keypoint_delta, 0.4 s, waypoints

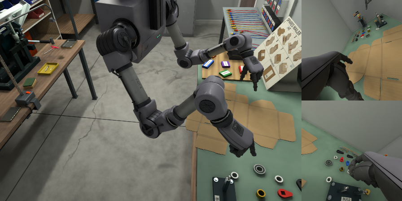R 243 608 417, 0 100 0, 89 0 -46, 0, tips 34 78 95, 26 107 124, 5 40 66, -11 37 61, -27 35 58. L 478 719 897, 6 99 -14, -35 16 92, 71, tips 15 12 123, 26 -104 124, 5 -43 75, -11 -40 66, -27 -38 60. Base. Camera 1660, -4 67 74, 100 5 0

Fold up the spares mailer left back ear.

R500531519498499495502499504t499500499i500503498m500500498r500501498l500501497 L501511500503499490495503510t500493501i499509501m500500500r500500500l500500500 B500500500
